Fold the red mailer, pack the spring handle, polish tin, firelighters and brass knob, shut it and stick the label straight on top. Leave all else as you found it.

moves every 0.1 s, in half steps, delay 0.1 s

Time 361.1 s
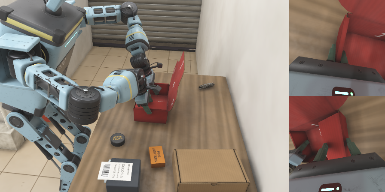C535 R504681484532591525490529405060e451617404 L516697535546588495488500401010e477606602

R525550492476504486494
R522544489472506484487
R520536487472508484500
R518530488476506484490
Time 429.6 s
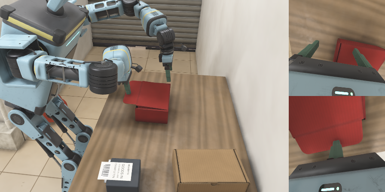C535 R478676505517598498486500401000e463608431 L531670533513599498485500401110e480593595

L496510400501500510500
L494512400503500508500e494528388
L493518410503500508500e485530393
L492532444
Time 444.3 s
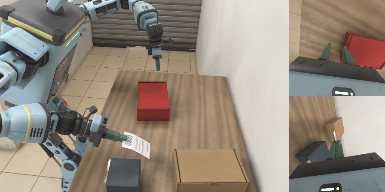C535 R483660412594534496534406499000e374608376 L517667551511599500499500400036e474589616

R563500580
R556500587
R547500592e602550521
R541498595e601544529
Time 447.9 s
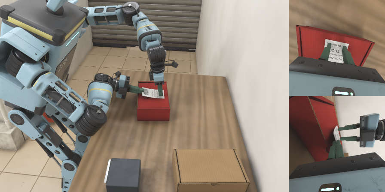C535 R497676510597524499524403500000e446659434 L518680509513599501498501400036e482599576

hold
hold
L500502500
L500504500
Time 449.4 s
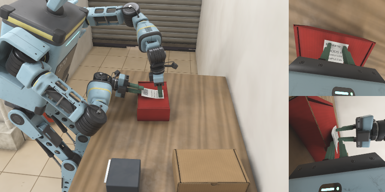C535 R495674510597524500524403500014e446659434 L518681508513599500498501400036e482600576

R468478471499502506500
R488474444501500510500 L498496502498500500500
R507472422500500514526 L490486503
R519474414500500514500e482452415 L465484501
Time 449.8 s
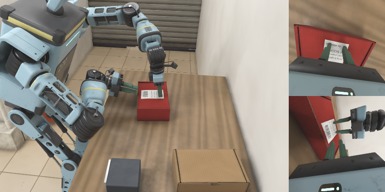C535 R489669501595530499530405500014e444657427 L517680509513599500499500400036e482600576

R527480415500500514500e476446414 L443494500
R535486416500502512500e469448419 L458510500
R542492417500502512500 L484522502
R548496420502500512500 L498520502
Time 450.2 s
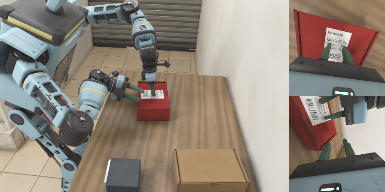C535 R496665483592539499539408500040e439646409 L509680509514599499498500400036e482596579

R548496420501500510500 L498506500
R548496420501500510500 L496494499
R545496426501500510500 L488484500
R527496453 L465484501
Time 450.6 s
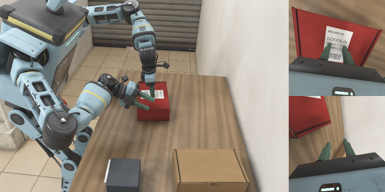C535 R506664465588547499547412499040e431636395 L508680509513599500498500400036e482597579

R508498485 L443496502e497480506
L458512500
L484522500
L496518499
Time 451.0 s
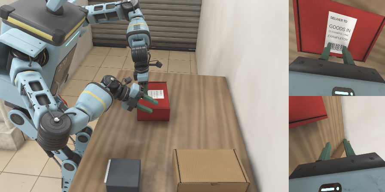C535 R509663461588548499548412500040e428634392 L499680509514599500499500400036e481594580

hold
L500506500
L502500502
L504472513
L512442528
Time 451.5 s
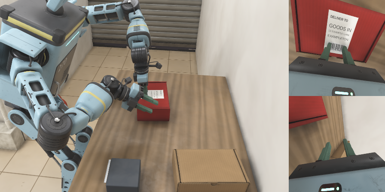C535 R509664461588548499548412500040e428634392 L499680510513599500498500400036e481595580

L522446554e492464557
L531472577
L536486588
L535490590
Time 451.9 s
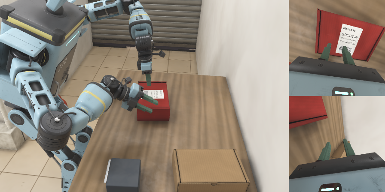C535 R509664461588548499548412500040e428633392 L505671523513599499498500400036e480589592

L536488588e483494574
Re502492498 L536488588500500502500e480494566
L536486588
L533488582
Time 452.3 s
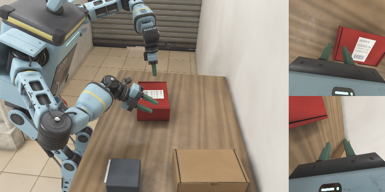C535 R509663461588548499548412500040e428633392 L513668542512599499498499400036e476588608

L519496549
L508498515502498500500
hold
hold
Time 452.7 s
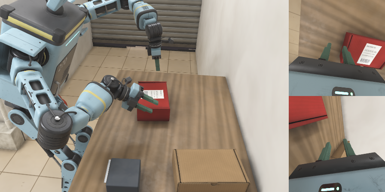C535 R509664462588548499548412500040e428633392 L516667551512599499499500400036e473589617

hold
hold
hold
hold
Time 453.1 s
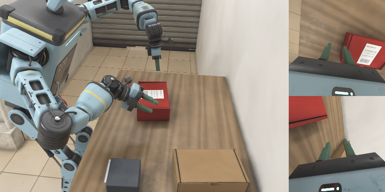C535 R509664462588548499548412500040e428633392 L516667551512599500499500400036e474589616

hold
hold
hold
hold
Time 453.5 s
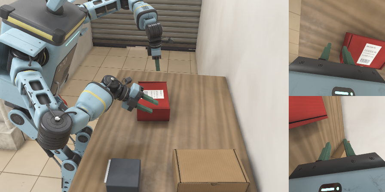C535 R509664462588548499548412500040e428633392 L516667551512599500499500400036e474589616

hold
hold
hold
hold
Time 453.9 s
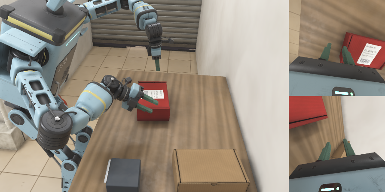C535 R509664462588548499548412500040e428633392 L516667551512599500499500400036e474589616

done
